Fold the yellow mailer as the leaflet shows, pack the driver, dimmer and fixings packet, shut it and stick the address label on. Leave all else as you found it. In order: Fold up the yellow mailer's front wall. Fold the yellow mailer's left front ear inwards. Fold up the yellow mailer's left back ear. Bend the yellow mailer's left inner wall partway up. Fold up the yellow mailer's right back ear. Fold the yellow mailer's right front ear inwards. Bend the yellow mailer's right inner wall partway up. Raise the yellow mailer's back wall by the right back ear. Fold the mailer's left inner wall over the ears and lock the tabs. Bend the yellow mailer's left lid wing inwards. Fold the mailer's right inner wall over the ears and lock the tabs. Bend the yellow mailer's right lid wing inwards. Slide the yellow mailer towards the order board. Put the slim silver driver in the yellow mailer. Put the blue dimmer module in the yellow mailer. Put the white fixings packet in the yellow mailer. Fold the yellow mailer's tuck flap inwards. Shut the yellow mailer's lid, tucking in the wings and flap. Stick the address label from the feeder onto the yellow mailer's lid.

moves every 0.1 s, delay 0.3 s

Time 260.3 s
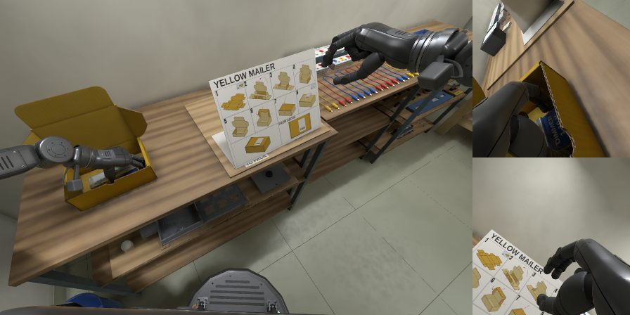C551 R556554360464582545449442564030t515525625i524569625m506570625r490540566l479539559e634563271 L412639344494599509418500443066t515494624i524413625m507413626r490459563l478461557e370552266 E502550

L503448495r500501501
L504448492
L506448491
L505460492
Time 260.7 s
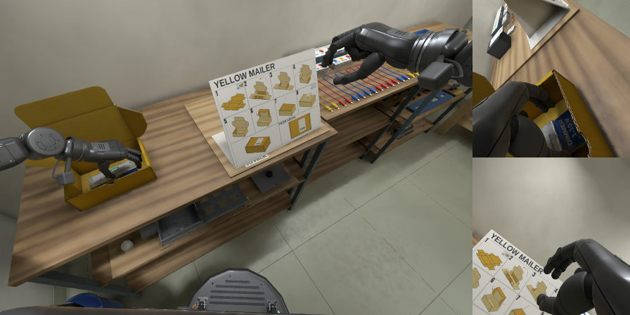C551 R556554360464582545449442564030t515525625i524569625m506570625r490540566l479539559e634563271 L412629344494599509418501443066t515494624i524413625m507413626r490459566l479461559e369550261 E502550

L503480496
L501494499
hold
hold
